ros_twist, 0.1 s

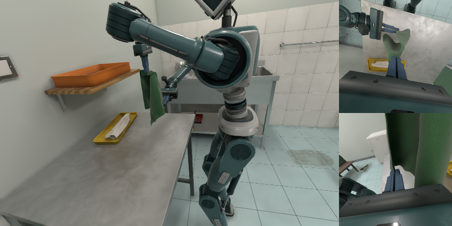R 338 13 1009, 1 95 -30, 100 -1 1, 2. L 403 26 1201, 0 -1 -100, 1 100 -1, 2. Base. Camera 55 773 1330, 29 -86 -42, -96 -27 -10

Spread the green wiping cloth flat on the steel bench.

right_twist: {linear: {x: 0.014, y: -0.026, z: 0.023}, angular: {x: -0.18, y: -0.07, z: -0.03}}
right_gripper: {position: 0.002}
left_twist: {linear: {x: 0.013, y: 0.014, z: 0.004}, angular: {x: -0.05, y: -0.04, z: 0.23}}
left_gripper: {position: 0.001}
cmd_vel: {linear: {x: 0.000, y: 0.000}, angular: {z: 0.00}}
